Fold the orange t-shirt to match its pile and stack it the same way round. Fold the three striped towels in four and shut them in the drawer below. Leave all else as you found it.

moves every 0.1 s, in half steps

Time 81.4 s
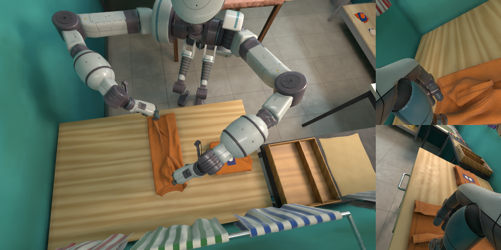C572 R454730342500600501598500482027t521534653i530581655m506581655e360663431 L502728259500600500587500549027t521466653i530419654m506418655e612651340

hold
hold
hold
R506500498500498500500t500499500i500502500m500502500
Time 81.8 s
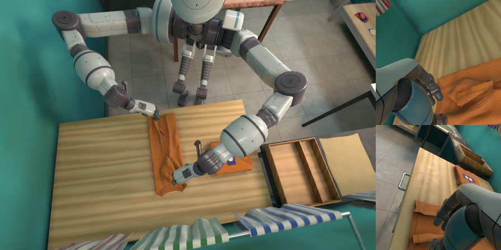C572 R454730342500600501598500482027t521534653i530581655m506581655e360663431 L501728259500600499587500549027t521466653i530419654m506418655e612651340

R509502497500496500500t500495500i500505500m500505500
R513502495500492500500t500492500i500508500m500508500
R514504493500490500500t500490500i500510500m500510500
R516504492500490500500t500489500i500511500m500511500
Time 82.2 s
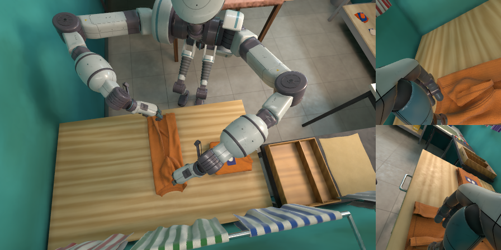C572 R457731341500600501599500488045t521525653i530591655m506591655e361663428 L501728259500600499587500549027t521466653i530419654m506418655e612651340

R516506492500490500500t500489500i500511500m500511500
R516506492500490500500t500488500i500511500m500511500
R514508493500490500500t500488500i500511500m500511500
R513508495500490500500t500489500i500511500m500511500e508510480
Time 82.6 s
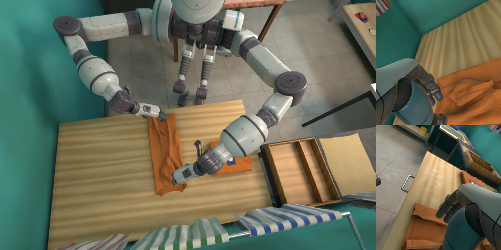C572 R460732340500600501600500495074t521511653i530605655m506605655e363663423 L501728259500600499587500549027t521466653i530419654m506418655e612651340

R513510495500490500500t500489500i500511500m500511500
R513512495500490500500t500489500i500511500m500511500
R512510493500490500500t500489500i500511500m500511500
R512512493500488500500t500489500i500511500m500511500
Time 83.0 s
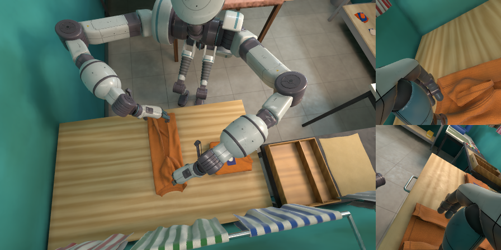C572 R463734339500600501600500502103t521497654i530620655m506619655e365665419 L501728259500600499587500549027t521466653i530419654m506418655e612652340

R512512493500488500500
R511514494500490500500
R511516494500490500500m500501499
R511516494500490500500
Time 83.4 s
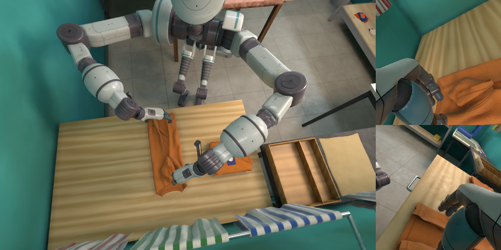C572 R465737337500600501600500510113t521492653i530625655m506625655e367666414 L501728259500600499587500549027t521466653i530419654m506418655e612652340

R511516494500490500500
R509516495500490500500
R509516495500490500500
R509518495
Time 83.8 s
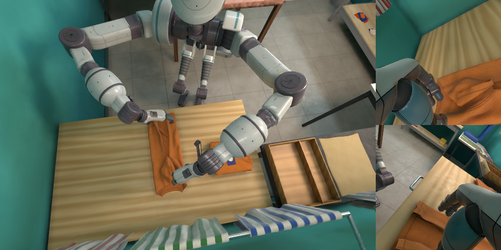C572 R467740336500600501599500517113t521491653i530625655m506625654e369668411 L501728259500600499587500549027t521466653i530419654m506418655e612652340

R507522495
R505526496
R505528496
R505524496
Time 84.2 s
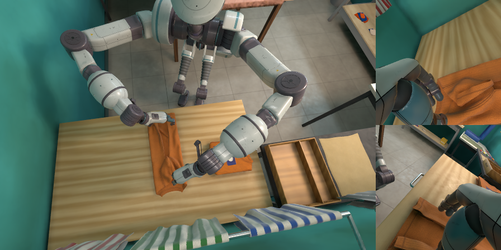C572 R468745335500600501599500517113t521491653i530625655m506625654e370670408 L501728259500600499587500549027t521466653i530419654m506418655e612652340

R505520496
R504520499
R500522500
R498522501
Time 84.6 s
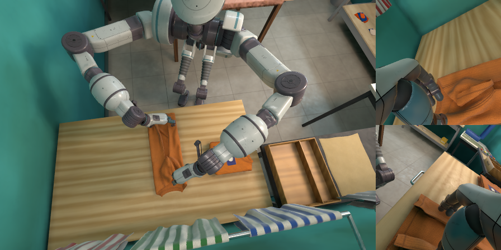C572 R469750335500600501599500517113t521491653i530625655m506625654e371672407 L501728259500600499587500549027t521466653i530419654m506418655e612652340

R500518500
R500516500
R500514500
hold
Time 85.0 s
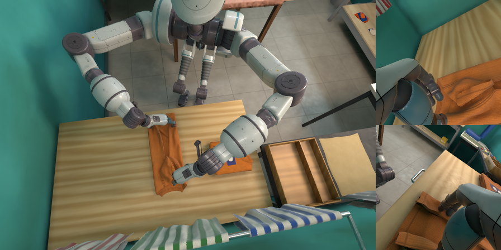C572 R469752335500600500599500516113t521491653i530625655m506625654e371673407 L501728259500600499587500549027t521466653i530419654m506418655e612652340

hold
L500500500
Rm500500501
Rt501499500
R501504502
R498504507
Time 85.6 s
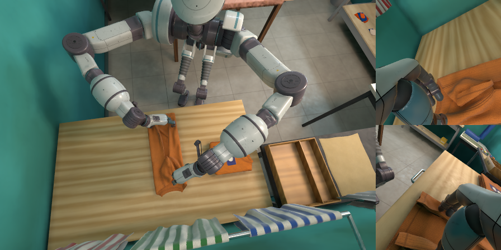C572 R469752335500600500599499516114t522491653i530625655m506625654e370673407 L501728259500600499587500549027t521466653i530419654m506418655e612652340

R498504511m500501501
R496504518
R498504522
R496504525
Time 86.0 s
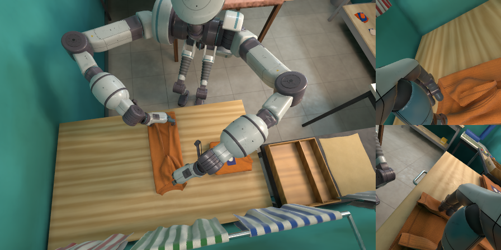C572 R468752338501600500599499516115t522490653i530626655m505626655e369673409 L501728259500600499587501549027t521466653i530419654m506418655e612652340

R495504526t500501500i500499500m501501500
R495504526t500506502i500496501m501499500
R496504523t500510502i500493501m501497500
R497504520t500510502m501496500
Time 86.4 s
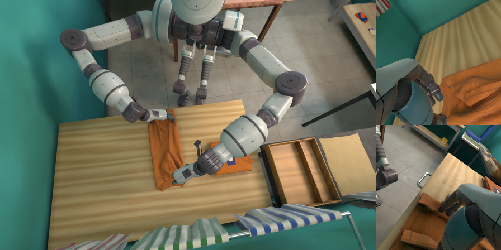C572 R467752343501600500599499516106t521497655i530620656m505626655e367673413 L501728259500600499587501549027t521466653i530419654m506418655e612652340

R497504514t500505501e495506508
Rt500501500i499500500
Rt501498499
Rt501497499i500502499
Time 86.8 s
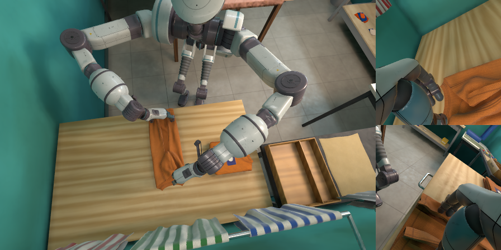C572 R467752344500600500599500516103t521499654i529619656m505624654e366674414 L501728259500600499587500549027t521466653i530419654m506418655e612651340

Rt501497499
Rt500497499
hold
Rt500499500
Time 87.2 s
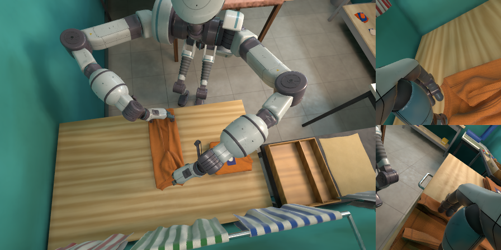C572 R467752344500600500599500516106t521496653i530621655m505624654e366674414 L501728259500600499587500549027t521466653i530419654m506418655e612651340

R498502507t500498500i500502500m501500500
R499502513t500495500i500505500m500502500
R497502520t501493499i500506500m500504500
R496502523i500504500
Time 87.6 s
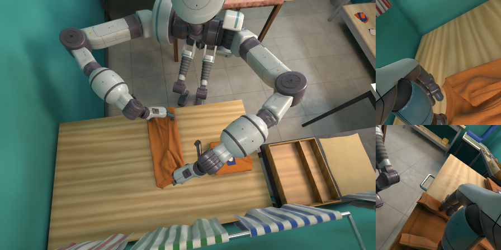C572 R467752347500600500599500516117t521490653i530627654m505627654e365673416 L501728259500600499587500549027t521466653i530419654m506418655e612651340

R496502525t501497499m501503500
R496502525i500501500
R496502525
R495502526
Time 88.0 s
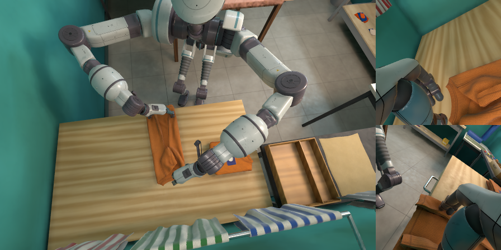C572 R466752352500600500599500516119t522488652i530627654m505629654e363673419 L501728259500600499587500549027t521466653i530419654m506418655e612651340

R495502526m501500501
R495502526
R497502520m501499501
R497502516t500501500
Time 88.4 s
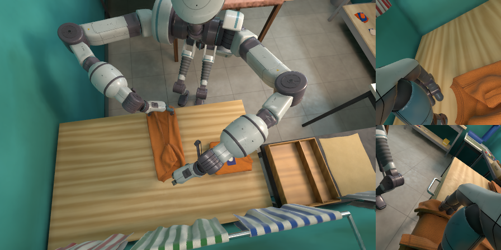C572 R465752356500600500599500516119t522487652i530627655m506630655e361673423 L501728259500600499587501549027t521466653i530419654m506418655e612651340

hold
Rm501498500
hold
hold
R499482503t500507501i500499500m500498500
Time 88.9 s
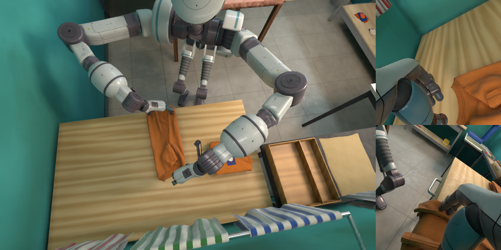C572 R465752357500600500599500516119t522488652i530627655m506629654e361673424 L501728259500600499587500549027t521466653i530419654m506418655e612651340

R498464501t500510501i500496500m500494500
R500448500501504502500t500512501i500493500m500492500
R499448498500510500500t499511500i500495499m500490500
R496448495500518500500t499511500i500496498m500490500
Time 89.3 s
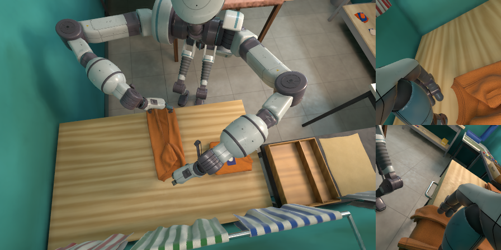C572 R465744357500600500599500513097t522502653i530617656m506620654e361669426 L501728259500600499587500549027t521466653i530419654m506418655e612651340

R490456491500524500500t500511500i500495499m500489500
R484460485500528500500t500511500i500493499m500489500e490490529
R478464481500530500500t500511500i500491500m500489500
R471466474500530500500t500510500i500490500m500489500
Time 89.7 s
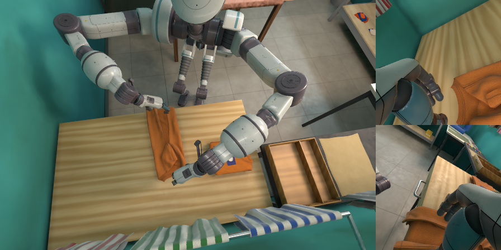C572 R462735354500600501600500495072t521515653i529609654m506606654e359666431 L501728259500600499587501549027t521466653i530419654m506418655e612651340

R467470469500530500500t500509500i500489500m500489500
R463474463500530500500t500508500i500489500m500489500
R457478460498530501500t500506500i500489500m500490500
R452482456498530501500t500501500i500495500m500495500
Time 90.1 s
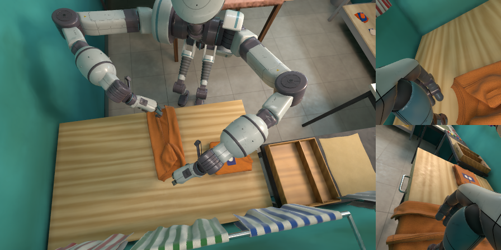C572 R455730347500600501597500474048t521525653i529595655m506592654e358663436 L502728259500600499587501549027t521466653i530419654m506418655e612651340

R449486455498528501500t500501500i500495500m500497500
R455492459500524500500i500498500
R467496468501518502500t501508498i500494499m500497499
R483498483t500501500i500498500m500499500
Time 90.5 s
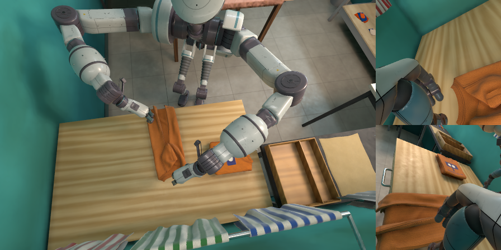C572 R446728339500600501591500458042t521527653i529590654m506589654e357662438 L501728259500600499587500549027t521466653i530419654m506418655e612651340

R493500494t500504500i500497500m500498500
R500500500498500501500t500497501i500501501m500501501
Rt500498500
hold
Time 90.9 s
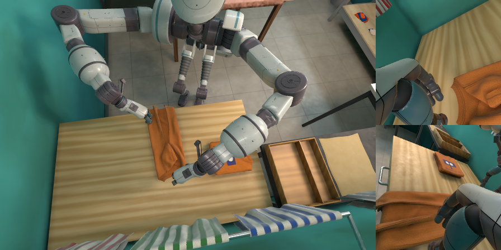C572 R445727338500600500590500457040t522528653i529589655m506589655e357662438 L501728259500600499587500549027t521466653i530419654m506418655e612651340

hold
R498500501
R496500501500502500500
R493498503502504499500
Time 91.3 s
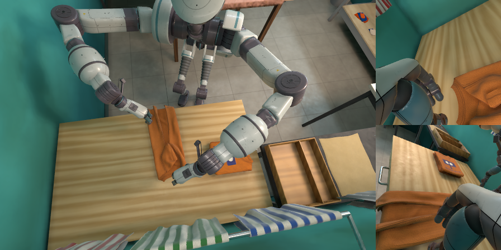C572 R445727338500600500590501457042t521527653i529589655m506589655e357662439 L501728259500600499587500549027t521466653i530419654m506418655e612651340

R491498503502504499500
R489496504503506501500
R485496506503508501500
R483494506504510500500
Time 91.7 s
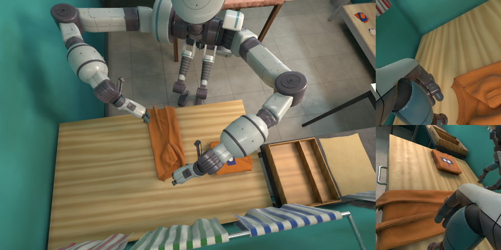C572 R442727339500600502588502452042t521527653i529589655m506589655e357662441 L501728259500600499587500549027t521466653i530419654m506418655e612651340

R480494510504510500500
R478492510504510500500e498490518
R476492511506512500500e498484522
R474490512506514500500
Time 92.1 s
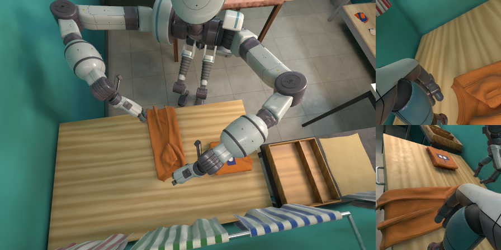C572 R438725341500600506584503446042t521527653i529589655m506589655e356660445 L501728259500600499587500549027t521466653i530419654m506418655e612651340

R473492512507516502500
R469492514506518500500
R470490516508518499500e495490532
R468488518508520499500e497484533
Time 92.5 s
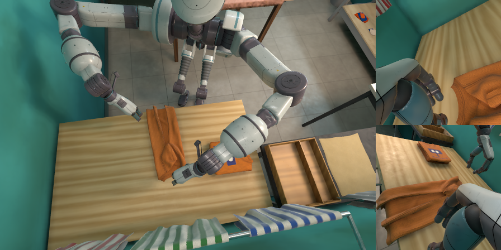C572 R432723344502599511577506436042t521527653i529589655m506589655e355659450 L501728259500600499587500549027t521466653i530419654m506418655e612651340

R468488518508522499500e496488536
R466488519508522499500e495492538
R465488520507522497500e497492537
R463488522509524497500e496496540
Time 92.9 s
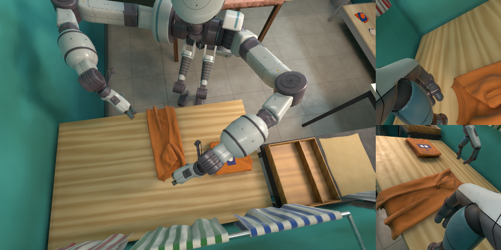C572 R425721348505599516566508425042t521527653i529589655m506589655e354657458 L501728259500600499587501549027t521466653i530419654m506418655e612651340

R466490523509526497500e496500540
R466490523509526497500e495500544
R466488523509528495500e498500541
R466488523511528494500e496506542
